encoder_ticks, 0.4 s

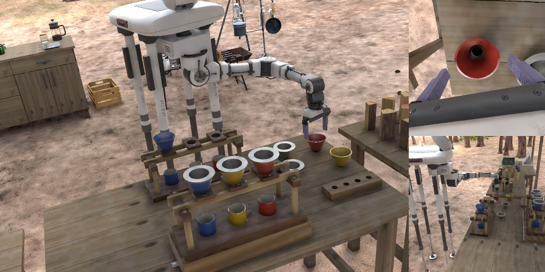R joints -78 84 89 89 -84 -91 -14, 711 306 95, 0 0 -100, 4 -100 0, 110. Torso joints 653. Base. Camera 1988 -958 1010, -79 43 -45, 53 84 -12
1163,3002,3060,3065,1096,1014,1889,110,653,0,0,2048

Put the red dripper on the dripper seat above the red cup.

1172,2973,3085,3045,1120,1036,1896,110,659,0,0,2048
